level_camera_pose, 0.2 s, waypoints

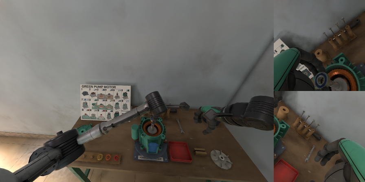R 279 373 273, 1 100 0, -2 0 100, 39, tips 15 20 124, 24 74 126, 6 73 125, -10 40 66, -21 39 59. L 87 411 349, 1 100 1, -8 1 -100, 28, tips 15 -25 124, 24 -67 125, 6 -68 125, -10 -43 56, -22 -41 51. Base. Camera 691, 0 57 82, 100 0 0
R570593318501600500498500600039t500500500i500500500m500500500r500500500l500500500 L522603337501600501492501400028t500500500i500500500m500500500r500500500l500500500 B500500500

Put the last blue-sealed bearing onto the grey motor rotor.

Rt500500499r500500499 L522604337501600501492501400013t501484496i499507499m501508498
